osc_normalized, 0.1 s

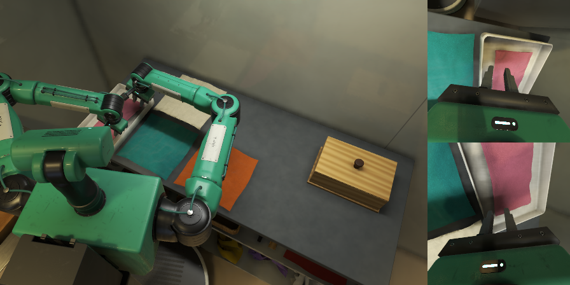R 646 118 66, 12 32 -94, 31 89 34, 25. L 478 179 66, 11 31 -94, 32 89 33, 25. Base. Camera -203 -361 1132, 54 9 -84, 16 -99 -1

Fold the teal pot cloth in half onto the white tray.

[-0.010, -0.018, 0.045, -0.041, 0.001, 0.001, 0.47, -0.014, -0.019, 0.042, -0.029, 0.012, -0.006, 0.48, 0.000, 0.000, 0.000]
